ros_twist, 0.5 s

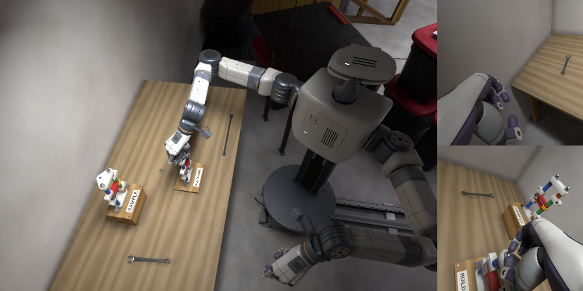R 546 -362 194, 7 7 -100, 99 -13 6, 2, tips 18 34 106, 18 58 108, 6 45 74, -10 41 67, -21 39 60. L 632 138 278, 2 -36 -93, -100 4 -4, 14, tips 17 -26 107, 17 -68 108, 6 -43 74, -10 -40 66, -22 -39 60. Base. Camera 840 169 1157, -39 -40 -83, -68 73 -4

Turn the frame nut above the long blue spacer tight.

right_twist: {linear: {x: 0.000, y: 0.000, z: 0.000}, angular: {x: 0.00, y: 0.00, z: 0.00}}
right_gripper: {position: 0.007}
right_thumb: {thumb_x: -0.015, thumb_y: -0.007, thumb_z: 0.001}
right_index: {index_x: 0.013, index_y: 0.010, index_z: 0.002}
right_middle: {middle_x: 0.000, middle_y: 0.000, middle_z: 0.000}
right_ring: {ring_x: 0.000, ring_y: 0.000, ring_z: 0.000}
right_little: {little_x: 0.000, little_y: 0.000, little_z: 0.000}
left_twist: {linear: {x: 0.000, y: 0.000, z: 0.000}, angular: {x: 0.00, y: 0.00, z: 0.00}}
left_gripper: {position: 0.014}
left_thumb: {thumb_x: 0.000, thumb_y: 0.000, thumb_z: 0.000}
left_index: {index_x: 0.000, index_y: 0.000, index_z: 0.000}
left_middle: {middle_x: 0.000, middle_y: 0.000, middle_z: 0.000}
left_ring: {ring_x: 0.000, ring_y: 0.000, ring_z: 0.000}
left_little: {little_x: 0.000, little_y: 0.000, little_z: 0.000}
cmd_vel: {linear: {x: 0.000, y: 0.000}, angular: {z: 0.000}}
